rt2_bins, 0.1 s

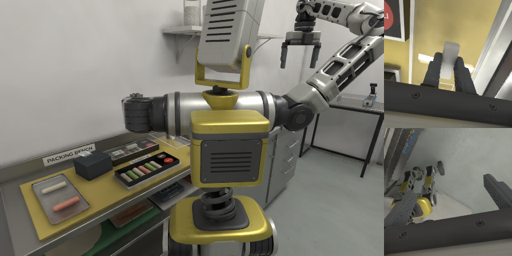R 301 -356 481, 0 0 -100, 0 -100 0, 110. L 586 171 75, 1 1 -100, 63 -78 0, 21. Base. Camera -533 111 537, 94 -6 -35, -6 -100 0

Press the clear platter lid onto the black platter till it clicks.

0 128 128 128 128 128 128 0 115 133 130 129 128 108 219 128 128 128
